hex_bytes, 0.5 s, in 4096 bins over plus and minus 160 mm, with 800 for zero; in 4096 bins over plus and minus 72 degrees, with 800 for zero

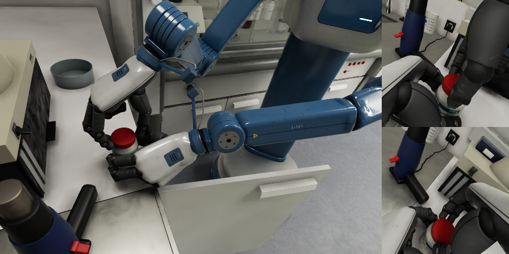R -125 403 388, 1 100 -1, -91 0 -41, 54, tips 19 28 177, 34 103 178, 9 104 178, -14 61 79, -32 59 72. L -127 470 391, -70 56 45, 54 0 84, 56, tips 25 -25 177, 33 -102 177, 8 -102 178, -15 -61 79, -31 -59 72. Camera 1411, 7 67 74, 99 -11 0

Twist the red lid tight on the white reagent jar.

8018008008008008006F68107798008028B28077FF8A78018037E186E8097EA8507FF7FF7FF800800800B397ED7FB7F6800800800800800800800800800800800800
